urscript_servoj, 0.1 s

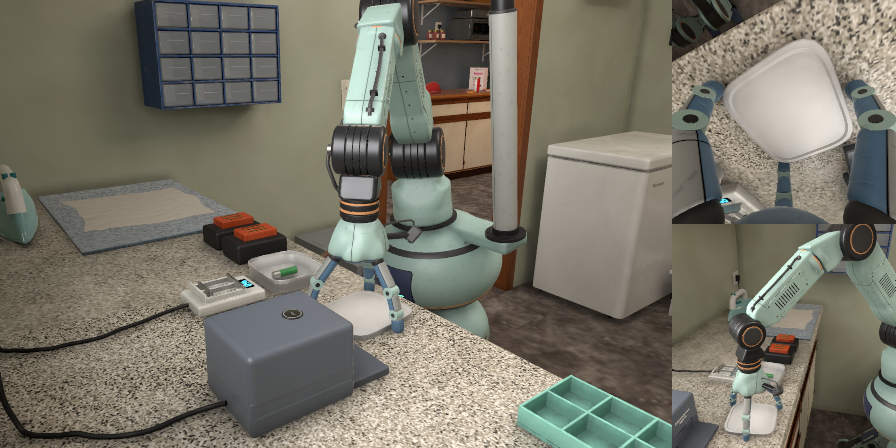R joints -37 26 97 -7 50 4, 391 310 12, 0 0 -100, 79 61 0, 142, tips 0 -79 147, 70 40 147, -71 41 146. Torso joints 237. Camera 883 924 399, -56 -77 -30, -81 59 0
servoj([-0.6542, 0.4592, 1.6864, -0.1280, 0.8724, 0.0699])
rq_move(0)
set_thumb([0.000, -0.079, 0.147])
set_index([0.070, 0.040, 0.147])
set_middle([-0.071, 0.041, 0.146])
set_torso([0.237])

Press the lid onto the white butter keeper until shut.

servoj([-0.6531, 0.4649, 1.6859, -0.1257, 0.8691, 0.0672])
rq_move(30)
set_thumb([0.000, -0.072, 0.149])
set_index([0.058, 0.033, 0.150])
set_middle([-0.059, 0.034, 0.150])
